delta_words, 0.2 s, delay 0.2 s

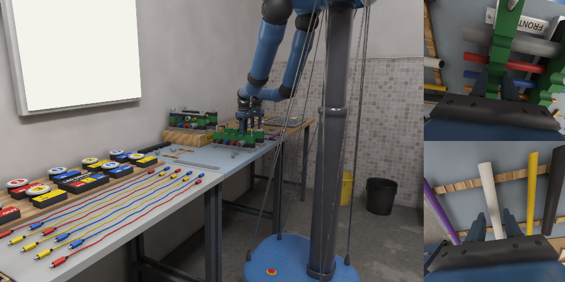R 291 395 2029, 0 100 0, -86 0 51, 40. L 185 377 1813, 0 100 1, -52 0 -86, 30. Base. Camera 456, 0 23 97, 100 1 0

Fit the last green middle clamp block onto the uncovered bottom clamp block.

R near 1 L near 1 tipaway 0 open 12 B500500500
